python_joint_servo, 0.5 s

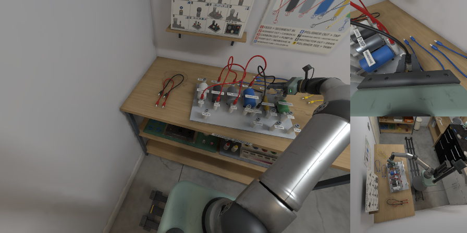R joints 30 60 7 53 56 74 -107, 751 -155 900, 42 74 -53, 87 -50 0, 13. Torso joints 420. Base. Camera 2 174 1422, 56 19 -80, 32 -95 0
arm.servo_j([0.529, 1.053, 0.118, 0.929, 0.970, 1.284, -1.876])
arm.gripper.move(0.013)
torso.move(0.420)
base.move(0.000, 0.000, 0.000)

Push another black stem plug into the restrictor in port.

arm.servo_j([0.529, 1.071, 0.119, 0.931, 0.967, 1.273, -1.889])
arm.gripper.move(0.000)
